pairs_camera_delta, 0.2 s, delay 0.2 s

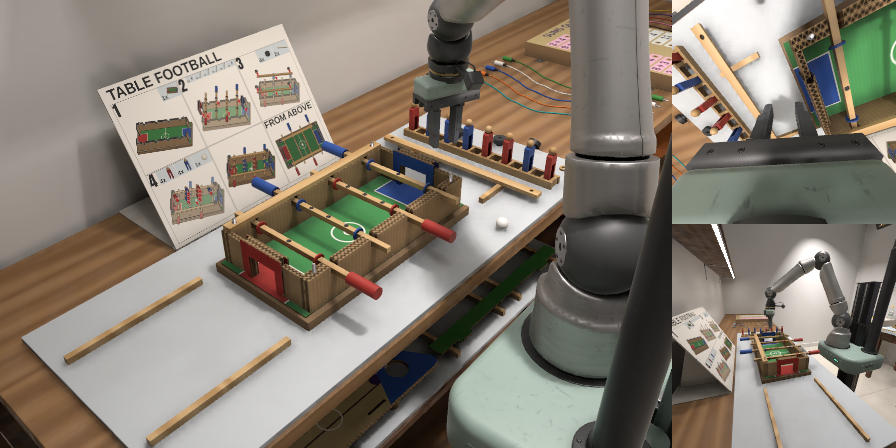R 197 -158 1255, 3 82 57, -90 27 -34, 31. Base. Camera 715, -4 -82 -57

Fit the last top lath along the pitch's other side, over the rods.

position x=+79 y=-2 z=+41 rotation rx=-0.6 ry=-15.5 rz=-10.9 grip=+3 | base forward=+0 left=+0 turn_left=+0.0
